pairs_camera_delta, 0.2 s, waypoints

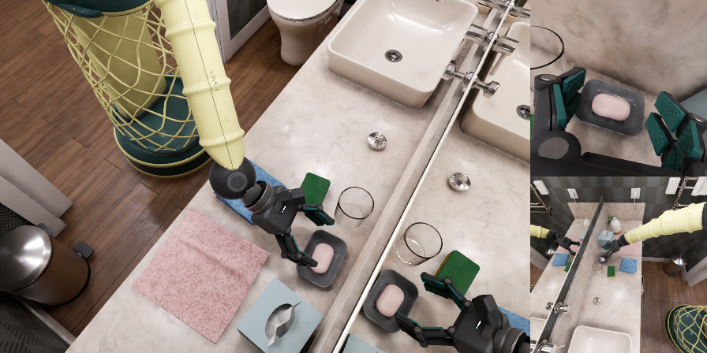R 104 136 756, 72 59 38, -43 80 -43, 86. Camera 829, 0 -48 -88

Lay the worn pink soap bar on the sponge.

position x=+9 y=+14 z=+15 rotation rx=+0.0 ry=+0.5 rz=+0.9 grip=-5
